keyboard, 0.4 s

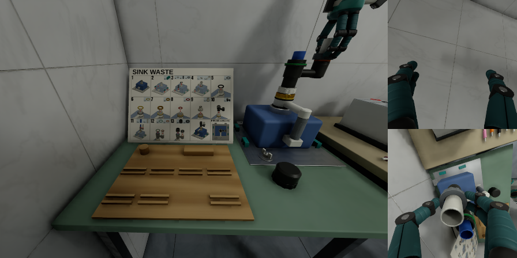R 420 -17 479, 0 100 1, -25 1 -97, 45, tips 0 -31 145, 12 30 147, -12 31 146. L -145 -617 117, -77 10 63, 20 97 10, 126, tips 0 75 145, 12 -74 147, -12 -74 147. Base. Head -27 29. Camera 284, 0 48 88, 100 0 0

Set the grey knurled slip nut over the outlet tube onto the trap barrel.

R> f5 x15
